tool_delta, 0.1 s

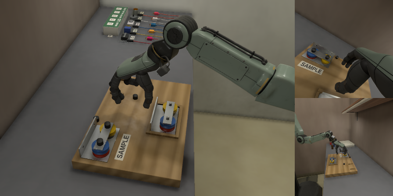R -28 512 634, 2 100 -2, -94 2 34, 67, tips 20 12 149, 30 98 150, 8 97 150, -13 49 80. Base. Camera 633, 2 62 78, 100 -3 0

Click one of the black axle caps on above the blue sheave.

R517543499498499505481t500510500i500489500m500489500r500500500 B500500500
